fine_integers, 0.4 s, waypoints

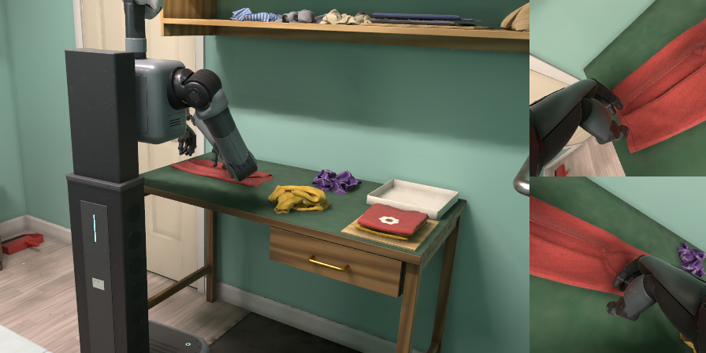R 465 -69 71, -30 15 -94, 85 -42 -33, 32, tips 17 23 124, 26 71 125, 6 71 125, -15 71 121. L 574 173 65, -25 4 -97, -96 13 25, 32, tips 17 -22 124, 26 -71 125, 6 -71 125, -15 -71 121. Base. Camera -1280 -1093 637, 86 41 -29, 44 -90 3
46471,-6867,7055,-24121,-15008,2494,3195,1701,2267,12361,2572,7097,12450,560,7128,12452,-1475,7126,12121,57363,17284,6507,19451,-22296,-2892,3202,1661,-2243,12374,2570,-7086,12470,560,-7105,12480,-1477,-7148,12116,0,0,0

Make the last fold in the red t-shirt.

50509,-10621,7478,-21019,-20561,1716,3950,1701,1874,12361,2571,7492,12450,560,7524,12452,-1475,7523,12121,55205,11849,7149,16119,-25583,-2019,3958,1662,-1846,12375,2569,-7480,12470,560,-7498,12479,-1477,-7544,12116,0,0,-4
